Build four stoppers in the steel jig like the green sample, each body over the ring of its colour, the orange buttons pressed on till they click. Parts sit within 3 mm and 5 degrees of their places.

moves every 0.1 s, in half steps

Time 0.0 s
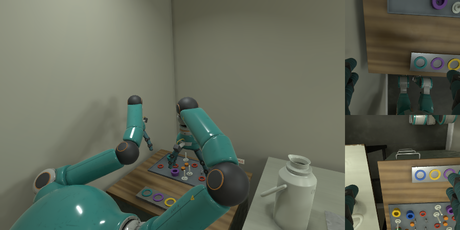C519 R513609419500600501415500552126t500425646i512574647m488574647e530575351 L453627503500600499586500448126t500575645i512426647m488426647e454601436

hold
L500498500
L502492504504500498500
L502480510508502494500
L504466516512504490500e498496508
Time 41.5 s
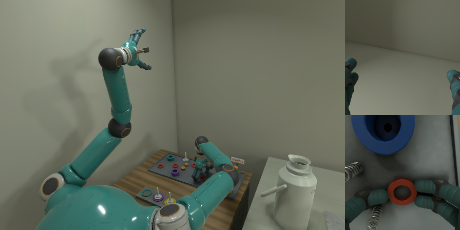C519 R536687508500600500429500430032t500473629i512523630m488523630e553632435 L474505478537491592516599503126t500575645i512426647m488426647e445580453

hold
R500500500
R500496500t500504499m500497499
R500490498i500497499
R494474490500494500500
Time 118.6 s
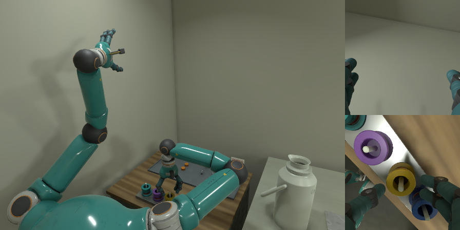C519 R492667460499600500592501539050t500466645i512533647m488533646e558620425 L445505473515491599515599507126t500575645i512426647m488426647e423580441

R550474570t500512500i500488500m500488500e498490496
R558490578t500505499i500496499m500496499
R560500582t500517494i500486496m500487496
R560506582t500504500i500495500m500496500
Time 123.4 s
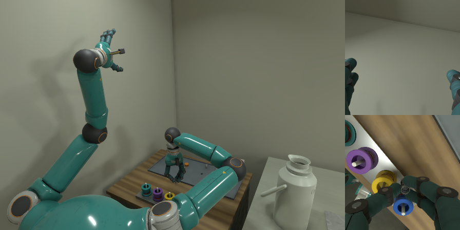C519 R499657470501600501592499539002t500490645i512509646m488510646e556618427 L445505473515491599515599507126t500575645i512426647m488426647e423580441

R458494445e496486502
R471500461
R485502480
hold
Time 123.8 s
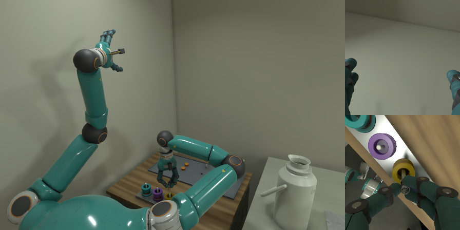C519 R491656459501600500592499539002t500490645i512509646m488510646e555616427 L445505473515491599515599507126t500575645i512426647m488426647e423580441

hold
hold
R500512500498502502500
R500526500
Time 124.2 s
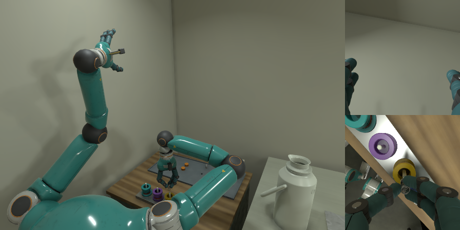C519 R490657459500600500592500538002t500490645i512509646m488510646e556616427 L445505473515491599515599507126t500575645i512426647m488426647e423580441

R502534500
R500534500
R500536498
R500534498t500502499i500499500
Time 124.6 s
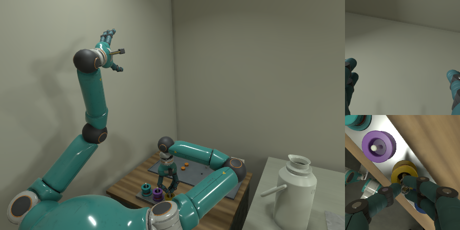C519 R491664459500600499592501538002t500490645i512509646m488510646e556620427 L445505473515491599515599507126t500575645i512426647m488426647e423580441

R500524500t500501500m500499500
R500514500t500499500i500501500m500501500
R500508500t500498500i500502500m500502500
Rt500496500i500504500m500504500
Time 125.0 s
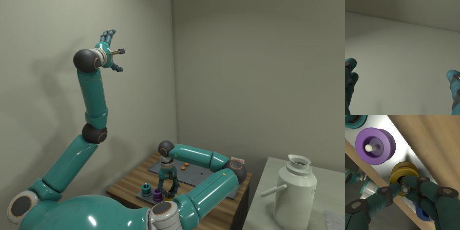C519 R491668459500600499592501538004t500489645i512510646m488511647e557621426 L445505473515491599515599507126t500575645i512426647m488426647e423580441

Rt500495500i500505500m500505500
Rt500494500i500507500m500506500
Ri500505500m500504500
Rm500502500
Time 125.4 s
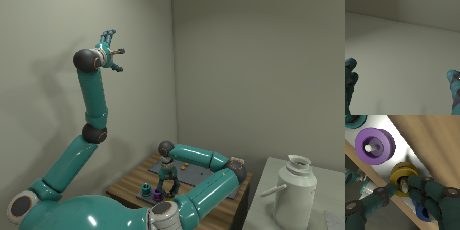C519 R491668459500600499592501538017t500483645i512516646m488517647e557621426 L445505473515491599515599507126t500575645i512426647m488426647e423580441

hold
hold
R500492500
R500482500
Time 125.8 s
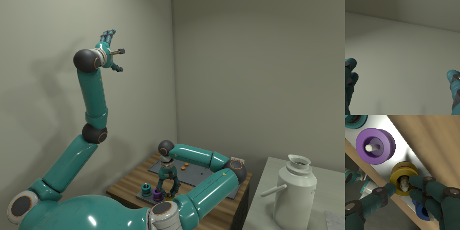C519 R491667459500600499592501538018t500482645i512517646m488518647e557621426 L445505473515491599515599507126t500575645i512426647m488426647e423580441

R504468504
R512458512500498500500
R535464531i500499500m500499500
R558478552500496500500e513492480
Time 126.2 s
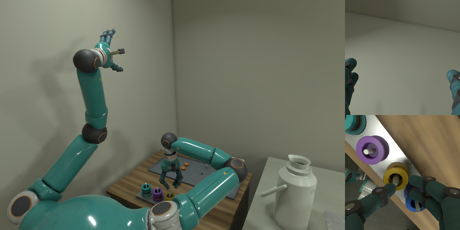C519 R496659464499600500592501539018t500482645i512517646m488517647e557619426 L445505473515491599515599507126t500575645i512426647m488426647e423580441

R572492562e513494480
R576500566500498500500
R578508566500498498500
R576512564500496498500
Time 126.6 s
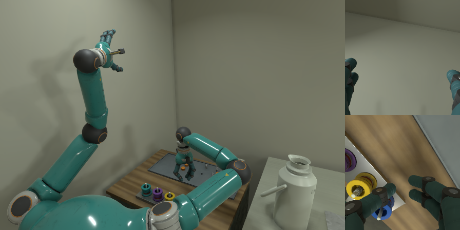C519 R513660478499600499591501541018t500482645i512517646m488517647e559619423 L445505473515491599515599507126t500575645i512426647m488426647e423580441

R574514566
R574516566502498500500
R576518566502496500500
R576520566
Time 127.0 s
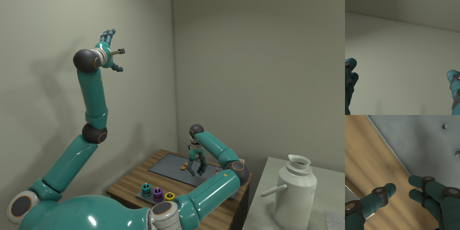C519 R529663492499600499590502543018t500482645i512517646m488517647e558621425 L445505473515491599515599507126t500575645i512426647m488426647e423580441

R574522564502498498500
R574524564502498498500
R570524562502496498500
R562524558
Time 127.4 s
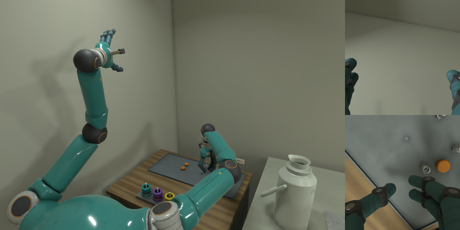C519 R545668505499600499589501545018t500482645i512517646m488517647e553624431 L445505473515491599515599507126t500575645i512426647m488426647e423580441

R549522545502498498500
R533518531502498498500
R518510517
hold
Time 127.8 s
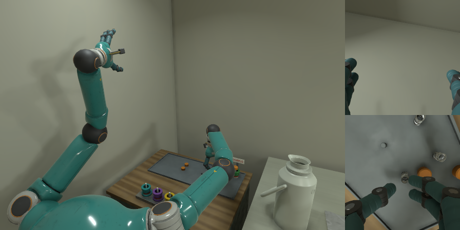C519 R551672510499600499589501546018t500482645i512517646m488517646e548625437 L445505473515491599515599507126t500575645i512426647m488426647e423580441

hold
hold
R500510502500498500500
R498522502t500504500i500496500m500496500
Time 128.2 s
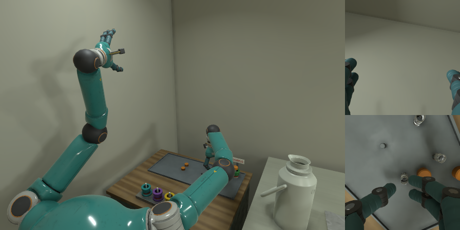C519 R551673511500600500588500547017t500482645i512517646m488517647e548626437 L445505473515491599515599507126t500575645i512426647m488426647e423580441

R498534502t500505500i500495500m500495500
R498538500m500495500
R500526500t500505500i500495500m500495500
Rt500505500i500495500m500495500
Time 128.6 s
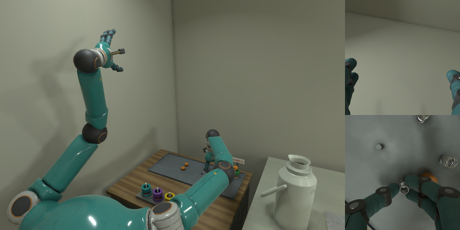C519 R551679511500600500588500547006t500488645i512511647m488511647e549629437 L445505473515491599515599507126t500575645i512426647m488426647e423580441

R500500500t500505500i500495500m500495500
Rt500501500i500499500m500499500
Rt500503498i500497498m500497498
Rt500504498
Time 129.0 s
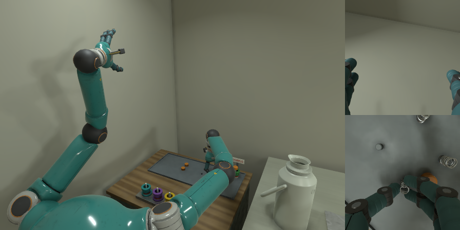C519 R551679511500600500588500547004t500489646i512510647m488510647e549629437 L445505473515491599515599507126t500575645i512426647m488426647e423580441

Rt500506497i500496498m500496498
Rt500505498i500496499m500496499
R500496500
R498476496500504500500
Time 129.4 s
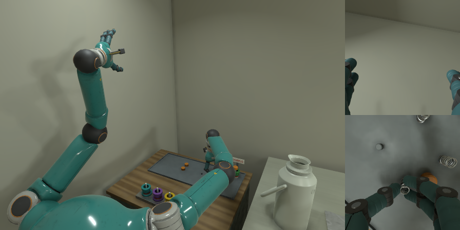C519 R551679511500600500589500547003t500490645i512509646m488509647e549629437 L445505473515491599515599507126t500575645i512426647m488426647e423580441

R492454488500510500500
R471450461500514500500
R452456435500514500500
R440464416500516500500e550476437
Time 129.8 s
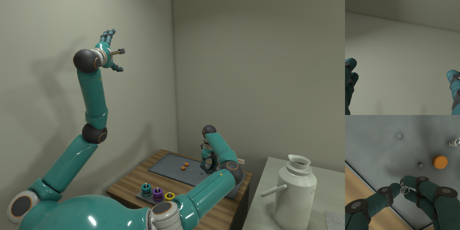C519 R545669503500600500592500539002t500490645i512509646m488509647e555625430 L445505473515491599515599507126t500575645i512426647m488426647e423580441

R437468412500516500500
R435470408498516502500
R435472408498516502500
R435474410498516502500
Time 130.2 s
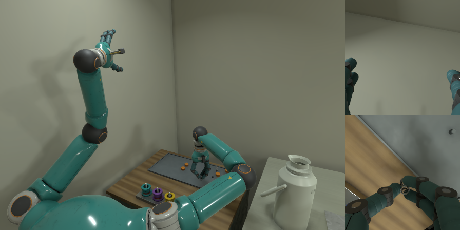C519 R530662482501600501596499526002t500490645i512509646m488509647e562620418 L445505473515491599515599507126t500575645i512426647m488426647e423580441

R435474410498516502500
R435476410498516502500
R433478410498516502500
R437480412498516502500e505478478
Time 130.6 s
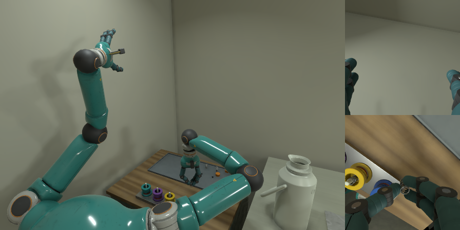C519 R517658465501600501599499516002t500490645i512509646m488509647e565617410 L445505473515491599515599507126t500575645i512426647m488426647e423580441

R440484420498516502500e505480482
R452492435498514502500
R465500455498512502500
R483502475
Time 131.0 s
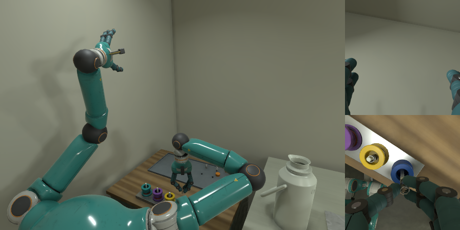C519 R507656450500600500600500505002t500490645i512509646m488509647e566613408 L445505473515491599515599507126t500575645i512426647m488426647e423580441

R494500492
hold
hold
R500506504
R500512504
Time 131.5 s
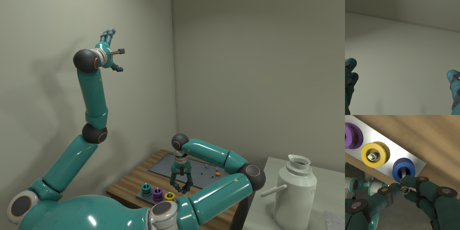C519 R506656450500600500600500505002t500490645i512509646m488509647e566614408 L445505473515491599515599507126t500575645i512426647m488426647e423580441

R500516504
R500518502
R500524500
R500532498
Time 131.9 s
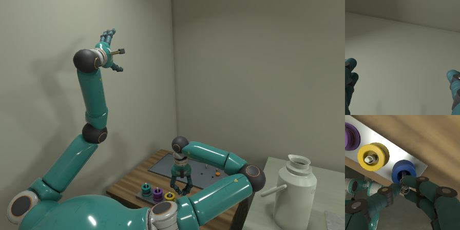C519 R506660451500600500600500505002t500490645i512509646m488509647e566615408 L445505473515491599515599507126t500575645i512426647m488426647e423580441

R500536498
R500534500t500503499i500498499
R500524500t500501500i500499500m500499500
R500514500t500499500i500501500m500501500
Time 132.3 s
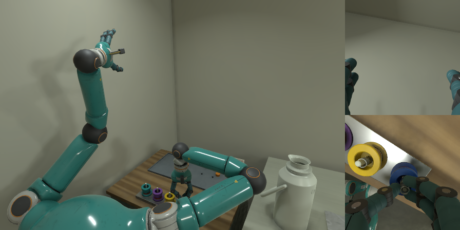C519 R506667451500600500600500505003t500489645i512509646m488509647e567617407 L445505473515491599515599507126t500575645i512426647m488426647e423580441

R500506500t500498500i500502500m500502500
R500502500t500497500i500504500m500504500
Rt500496500i500505500m500505500
Rt500494500i500507500m500507500
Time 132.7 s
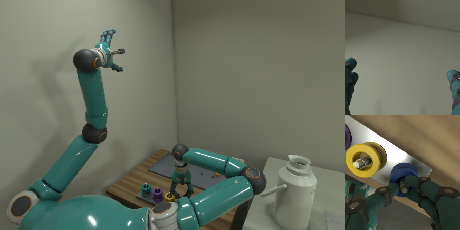C519 R506668451500600500600500505009t500486646i512512647m488513647e567617407 L445505473515491599515599507126t500575645i512426647m488426647e423580441

Rm500505500
Rt500497500
hold
hold
R500492500
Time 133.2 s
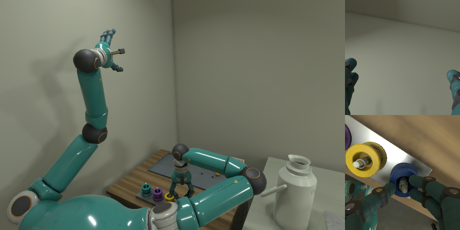C519 R506668451500600500600500505019t500482646i512518647m488518647e567617407 L445505473515491599515599507126t500575645i512426647m488426647e423580441

R502482500
R506468504
R518456511500502500500t500501500i500499500m500498500
R545458525m500499500
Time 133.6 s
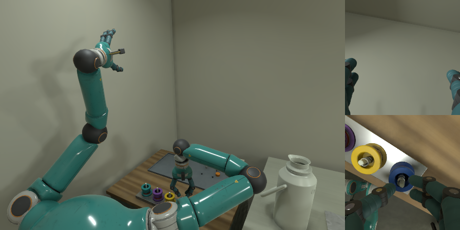C519 R508661452500600500600500505019t500482646i512518647m488518647e567615407 L445505473515491599515599507126t500575645i512426647m488426647e423580441

R575470538500504500500
R591484547
R597492549500502498500
R597498549500502498500e502494486
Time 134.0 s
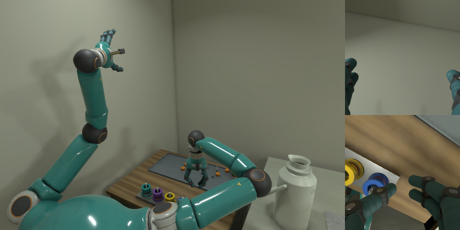C519 R526657461499600500600501502017t500482646i512517647m488517647e568615401 L445505473515491599515599507126t500575645i512426647m488426647e423580441

R597500549
R599502551502504498500
R597508549
R597510551
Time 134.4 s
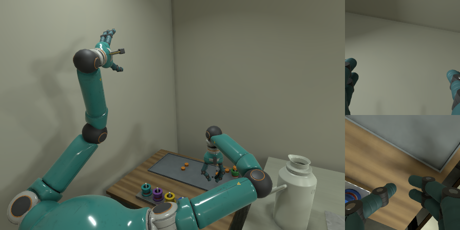C519 R547657471499600500600501500017t500482646i512517647m488517647e568615401 L445505473515491598515599507126t500575645i512426647m488426647e423580441

R597510551500502498500
R595512551500504498500
R597514551
R593514549502502498500
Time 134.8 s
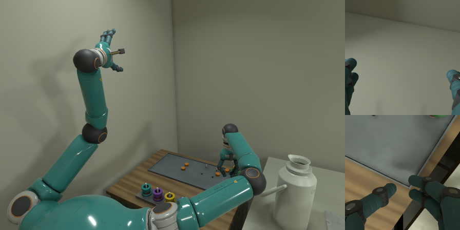C519 R566660480499600499600501498017t500482646i512517647m488517647e566618409 L445505473515491599515599507126t500575645i512426647m488426647e423580441

R585516547502502498500
R565518536502502498500
R543516525502502498500
R524508515
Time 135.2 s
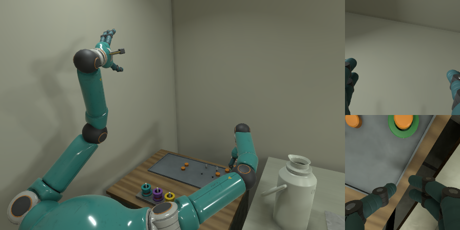C519 R582663488499600500600501497017t500482646i512517647m488517647e562621419 L445505473515491599515599507126t500575645i512426647m488426647e423580441

hold
R500500502
hold
B501500501
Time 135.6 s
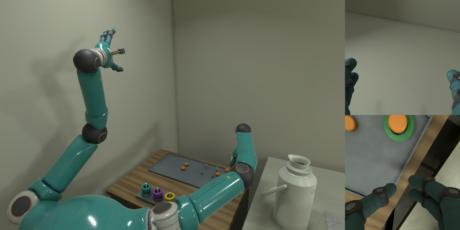C519 R584664489500600500600500497017t500482646i512517647m488517647e561621420 L445505473515491599515599507126t500575645i512426647m488426647e423580441

B505499511
B511498528
B518496545
R498504504498500500500 B521496553
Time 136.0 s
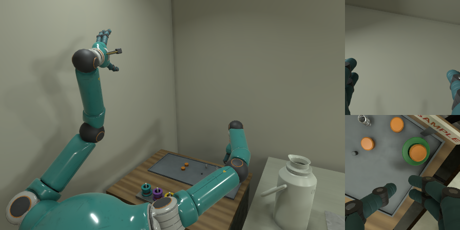C519 R575664504500600501600500504017t500482646i512517647m488517647e558621433 L438505477507491599514599508126t500575645i512426647m488426647e419580444

B520496550
R500498498 B515497538
B508499520
hold
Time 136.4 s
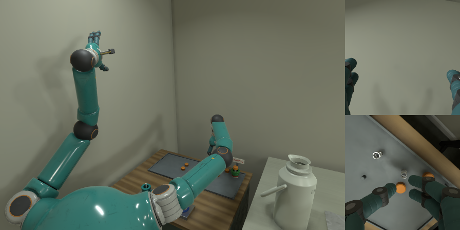C519 R560664527500600499599500515017t500482646i512517647m488517647e550621454 L427505485496491600513599509126t500575645i512426647m488426647e411580449

hold
hold
hold
hold
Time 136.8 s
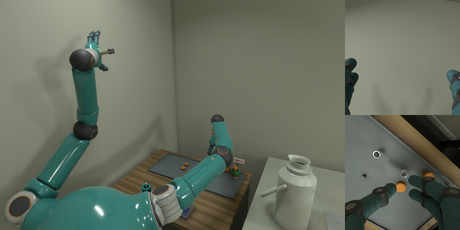C519 R560664526500600500599500515017t500482646i512517647m488517647e551621454 L427505484496491600513599510126t500575645i512426647m488426647e411580449

hold
R500500500
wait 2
R500520498
R500540498
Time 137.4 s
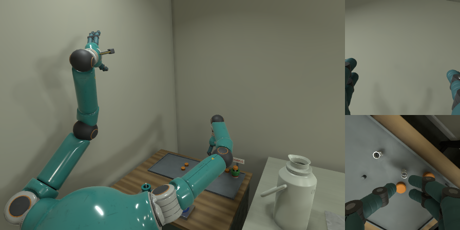C519 R560665526500600500599500515017t500482646i512517647m488517647e551622453 L427505484496491600513599510126t500575645i512426647m488426647e411580449

R502548498500502500500
R500546500t500504500i500496500m500495500
R500546500t500505500i500495500m500494500
R500542500t500505500i500495500m500494500
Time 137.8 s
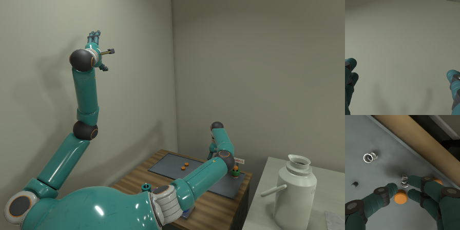C519 R560676526500600500599500514012t500485646i512514647m488514647e553626452 L427505484496491600513599509126t500575645i512426647m488426647e411580449

R500526500t500505500i500495500m500494500
R500510500t500505500i500495500m500494500
Rt500505500i500495500m500494500
Rt500502499i500498499m500497499
